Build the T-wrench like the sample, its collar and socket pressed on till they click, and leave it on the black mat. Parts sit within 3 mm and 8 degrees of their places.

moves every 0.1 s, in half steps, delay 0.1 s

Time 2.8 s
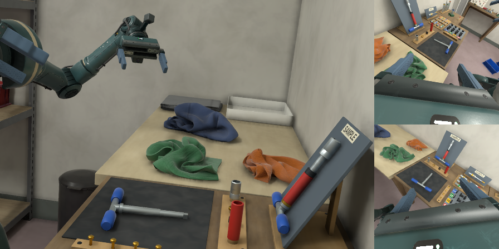C513 R436526440581549533555459427110e363555380 L472536572528547416406497467110e402561627

hold
B501499504
B505498515
B510496529
B514494543
B518493554
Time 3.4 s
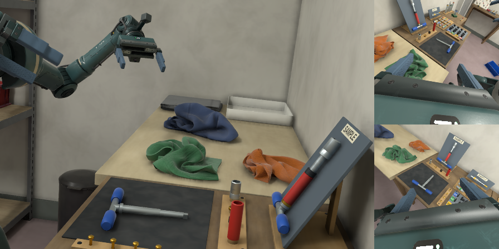C513 R443526443578549538559459430110e370555379 L470536577533547418408497461110e399561627

B521492562
B523491568
B524491571
B523491571
B522492567
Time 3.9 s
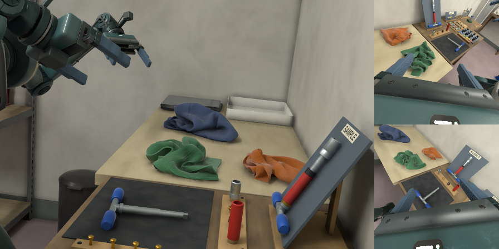C513 R466526460566549556575459447110e411555380 L459535596553547429421497439110e378561627

B520492561
B517493552
B513495539
B509497526
B504499512
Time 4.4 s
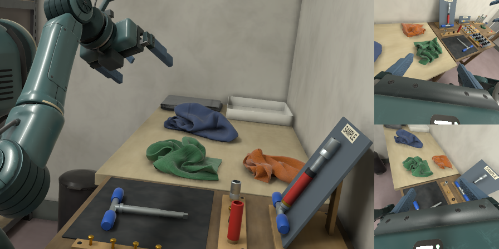C513 R481526477554549568584460463110e445555388 L447536609566547441435497424110e360561623

hold
hold
hold
hold
hold
R503506504501500506500
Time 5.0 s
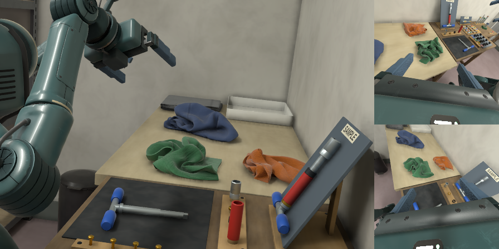C513 R482526478553549569584459464110e448555390 L446536610566547442435497424110e359561622

R505518507500500514500
R508530513498502525500e510494509
R511544518496504537500e514488510
R512556524496506547500e519490517
R510570527493510556500e522490523
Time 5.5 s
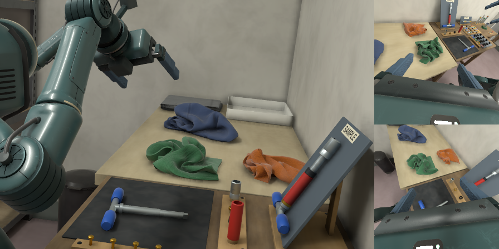C513 R484533481544559568590475463110e450554392 L446535610566547442435497424110e359561622

R508578525488514561500e525486526
R506586521482518566500e525484528
R501592518477522569500e525482530
R498594511472526567500e526478534
R496592503466530566500e523478531
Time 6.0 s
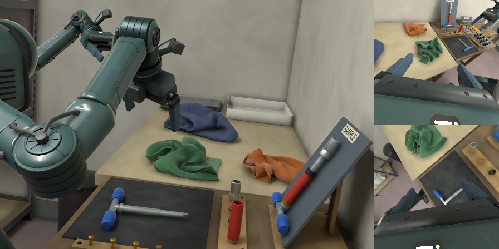C513 R485555487509584553583523449110e457550399 L446535610566547442435497424110e359561622

R495586493461534561500e524472533
R495580485456538556500e522474533
R498572476455540548500e520476533
R501560469456538540500e517472530
R503548467457536533500e515474528
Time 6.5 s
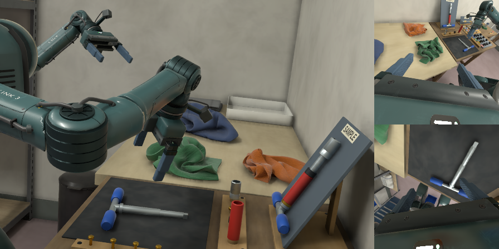C513 R484579485471593523541534415110e463543409 L446536610566547442435497424110e359561622

R507538466460534527500e512478526
R507528468467532520500e509480519
R506518473472526515500e507486515
R507512479477518510500e504486512
R504508487487512506500e503490508
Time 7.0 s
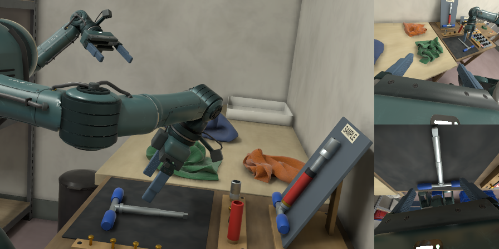C513 R486588476452588503506506400110e466538415 L446535610566547442435497424110e359561622

R501504494494506503500
hold
hold
hold
R492526499500500500460
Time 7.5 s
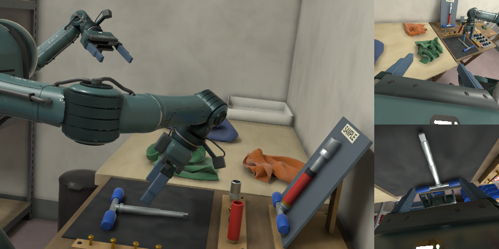C513 R486590474450586500500500400110e467536416 L446536610566547442435497424110e359561622

R485552496500500500460
R487556496500500500460
R494546499500500498460
R496528501500500500460
R500508500500500500460
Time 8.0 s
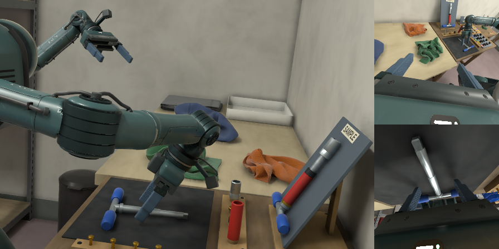C513 R484601473450587500500500400079e466542415 L446536610566547442435497424110e359561622

R500500502500500500460
hold
R500500500
hold
hold
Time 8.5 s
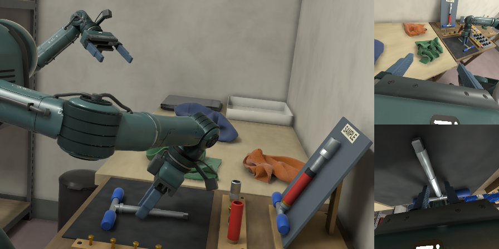C513 R484602474450586500500500400034e466542415 L446536610566547442435497424110e359561622

R500500500500500500466
hold
hold
hold
hold
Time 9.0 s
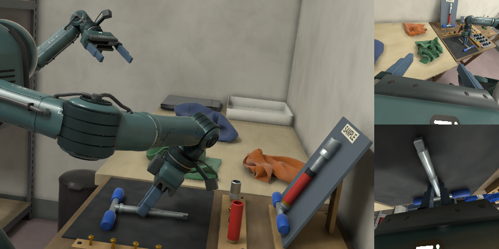C513 R484602474450586500500500400016e466542415 L446536610566547442435497424110e359561622

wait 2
Le516516497
Le530526495
Le532526495
Le530524495
Le532524495
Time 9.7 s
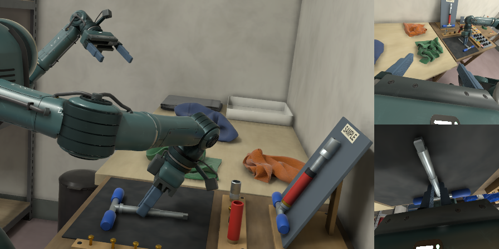C513 R484602474450586500500500400016e466542415 L446535610566547442435497424110e364565621

Le534522495
R500498500500500498500 L501502496500500500460e532520495
R500490500500500490500 L510514476502506500460e512512496
R502482502501500480500 L519526454502512502460
R505474507500502474500 L526536435504518501460
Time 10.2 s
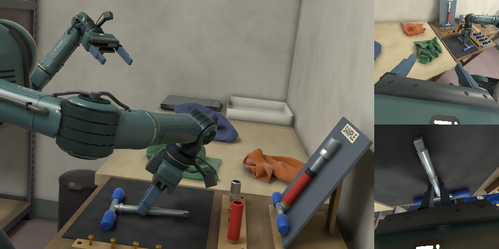C513 R484601474455589500500500400016e466541414 L448538606564547440433497426094e371571620

R506470513499502470500 L532544424506522501460
R509468517501502467500 L536548419506524501466
R509470519501502467500 L537550417506526501500
R510474523499502468500 L537550417506528501500
R512478526499502468500 L537550417508530501500
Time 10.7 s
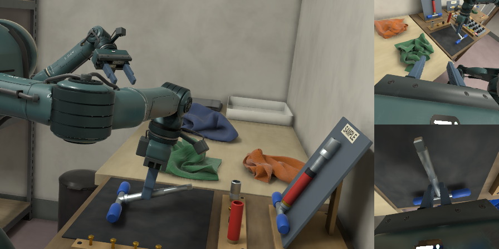C513 R486593478485599500498500400016e464534409 L458550584549552430418500443049e373571620

R513478530498502466500 L537550417508530501500
R511480531498502466500 L536550419508530501500
R511482531498502466500 L536550421506528501500e570500495
R511484531499504468500 L538550421507526503500e583526476
R509488531499504468500 L537550419506526501500
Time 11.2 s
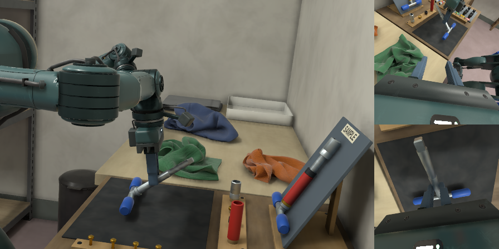C513 R490588486519598499495500400016e465529412 L468565562527558423405501468046e386566623

R509490531498502466500 L537548417506524501500
R505490530498502464500 L537548417506524501500
R502492526497502466500 L536548419506524501500
R500494524497502466500 L536550419506522501500
R500496522497502466500e507490545 L536548421506520501500
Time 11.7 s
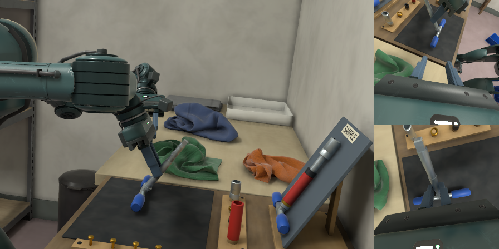C513 R491586494551586496493499400016e468526422 L478578539507563423400501492046e409575610

R495500517497502466500 L536546425506518501500
R492500511497500470500 L533542432504516501500
R491504506498500476500 L528532445502514500500
R492504503499500480500 L520524460502510500500
R494504503 L511514480502504500500
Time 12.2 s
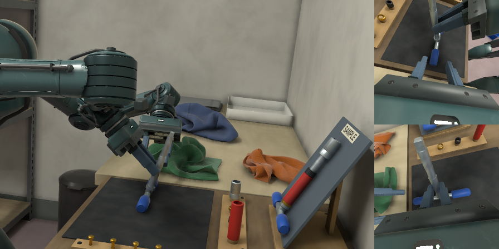C513 R490586498573568494492500400016e470526432 L487589520494566425400500508046e426578595

hold
hold
hold
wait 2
L498522486500498500491
L496542472
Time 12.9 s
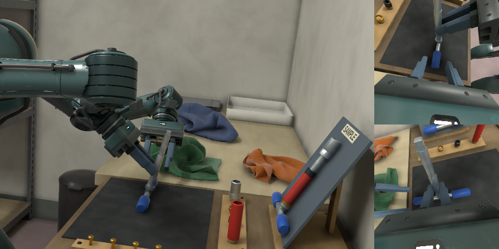C513 R489586498575566494492500400016e470526434 L487591519494567426400500509046e428578592

R500506502 L495544470500498500500
L498536478
L500520490
L500506498
hold
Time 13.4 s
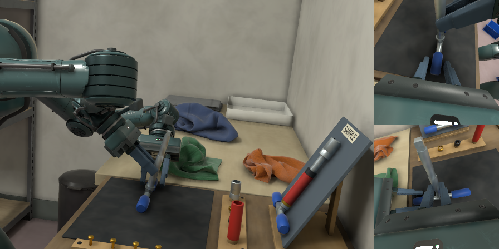C513 R489586498575566494492500400016e470526434 L487600513495567426400500507037e426583589

hold
L500500500500500500463
hold
hold
hold
hold
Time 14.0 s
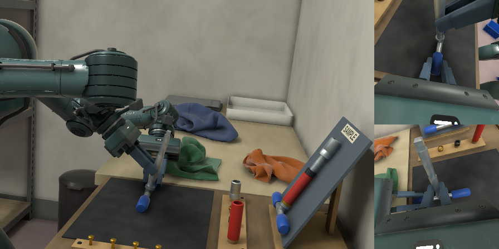C513 R489586498575565494492500400016e470526434 L486600513495567426400500507023e426583590

hold
R500504502500500500530
R498500500
R485494496500498500500
R470488491500496502500
R464482477498494502500
R474482464498492502500
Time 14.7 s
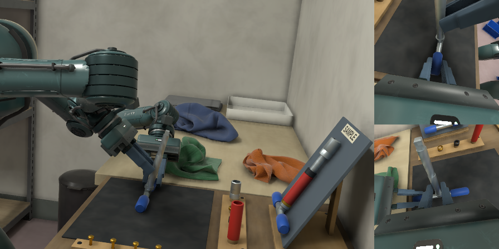C513 R486585497576565495493500400026e470525433 L486600513494567426400500508023e426583589

R492484453501490504500
R511488445501490504500e481478418
R537494439499488504500e470482404
R557496440498486502500e461488397
R573502452500484502500e459496411
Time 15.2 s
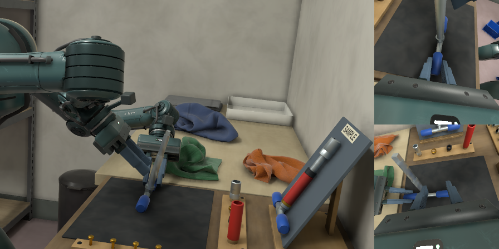C513 R487581484574567502502500400046e465521414 L486600513494567426400500508023e426582589

R586506466501484504500e465498435
R592512481499484504500
R595514497498484502500
R595518511501484504500e508508511
R591520524501486504500e519506531
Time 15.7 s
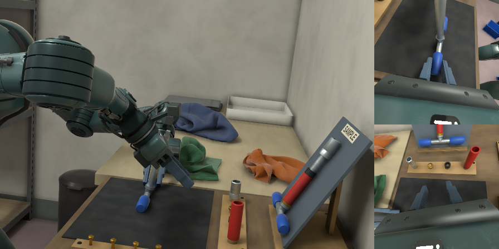C513 R510583476571570512518499402046e458521399 L486600513494567426400500508023e426583590

R582524533500486502500e525512543
R571526537500486502500e523512541
R554524532500490502500
R536522523500492502500
R518514513
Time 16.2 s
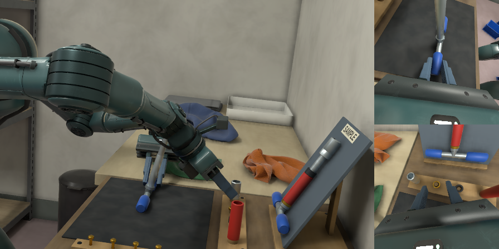C513 R532589483567572520530500405046e463524409 L487600513494567426400500508023e426582589

hold
hold
hold
hold
R505520503500500500492
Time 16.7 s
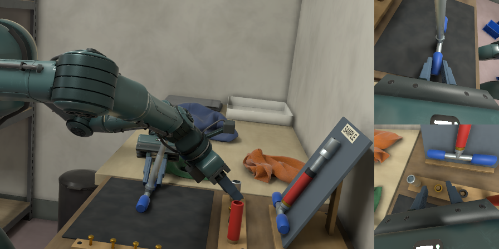C513 R534591485566572522532500405046e464525411 L487600513494567426400500508023e426582589

R511536504
R511538504
R509528505
R505516503
hold
